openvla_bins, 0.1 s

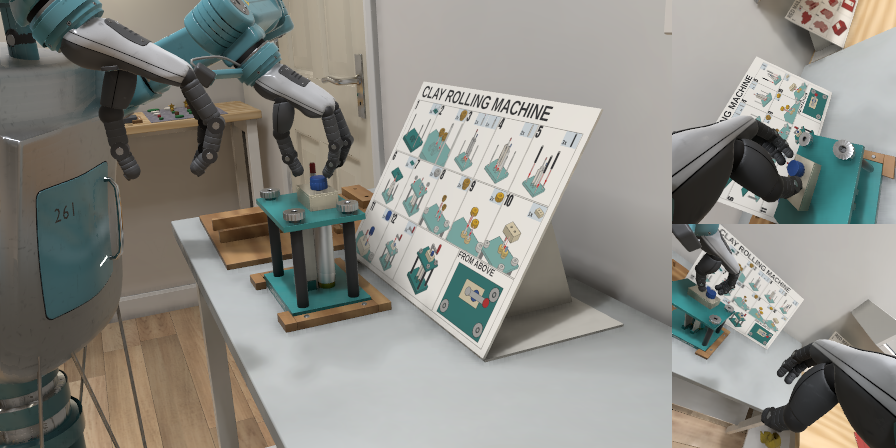R -162 -58 676, 8 95 29, 99 -10 6, 47, tips 15 15 124, 24 78 125, 6 78 125. L -30 -78 956, 10 91 41, -98 1 21, 27, tips 15 -26 124, 24 -68 125, 6 -68 125. Base. Camera 393, -8 -95 -29

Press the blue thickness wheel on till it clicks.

128 128 128 128 128 128 126 128 128 128 128 128 128 128 128 128 124 128 127 123 128 129 72 128 128 128 128 128 128 128 128 128 128 128 128
